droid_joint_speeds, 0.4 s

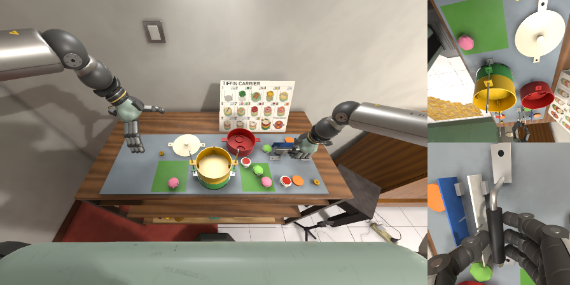R joints 99 64 -121 98 -57 -6 -57, 543 -416 85, 21 0 -98, -98 1 -21, 14, tips 0 -19 145, 23 13 147, 0 13 147, -23 13 146. L joints 126 53 -126 107 -61 34 -49, 511 236 281, -4 -37 -93, 97 -25 6, 126, tips 0 98 129, 23 -97 132, 0 -97 132, -23 -97 132. Torso joints 797. Base. Head 0 52. Camera 131 -1 696, 61 0 -79, 0 -100 0

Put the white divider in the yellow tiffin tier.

[0.03, 0.20, 0.01, 0.28, -0.06, -0.13, 0.04, 1.00, 0.000, 0.000, 0.000, 0.000, 0.000, 0.000, 0.000, 0.000, 0.000, 0.000, 0.000, 0.000, 0.00, 0.00, 0.00, 0.00, 0.00, 0.00, 0.00, 0.00, 0.000, 0.000, 0.000, 0.000, 0.000, 0.000, 0.000, 0.000, 0.000, 0.000, 0.000, 0.000, 0.000, 0.000, 0.000, 0.000, 0.00, 0.00]
